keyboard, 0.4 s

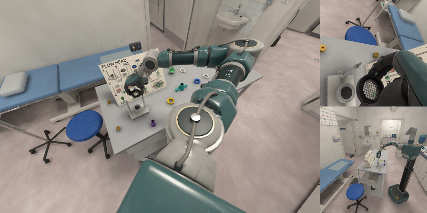R -139 455 410, 0 100 0, -100 0 8, 49, tips 15 14 125, 24 78 126, 6 78 126, -10 42 56, -22 42 51. Base. Head -64 55. Camera 1510, 0 82 57, 100 0 0

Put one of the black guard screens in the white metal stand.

> a12 f8 s2 e1 x15
